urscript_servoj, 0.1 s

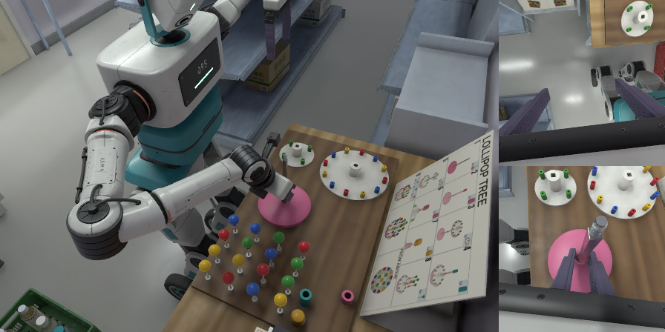R joints 97 59 -103 122 -84 53 -12, 419 -119 73, 15 48 -86, 95 -31 -1, 24. L joints 138 76 -93 132 129 -113 64, 250 299 258, 0 0 -100, 0 -100 0, 128. Torso joints 355. Base. Camera 612 -690 823, -31 61 -73, 92 40 -6
servoj([1.6917, 1.0341, -1.7946, 2.1309, -1.4701, 0.9179, -0.2111]) # right
rq_move(207) # right
servoj([2.4012, 1.3203, -1.6279, 2.2957, 2.2568, -1.9647, 1.1121]) # left
rq_move(0) # left
set_torso([0.355])
set_base([0.000, 0.000, 0.0000])

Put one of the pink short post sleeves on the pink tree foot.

servoj([1.6525, 1.0290, -1.8130, 2.1260, -1.5184, 0.8832, -0.2060]) # right
rq_move(226) # right
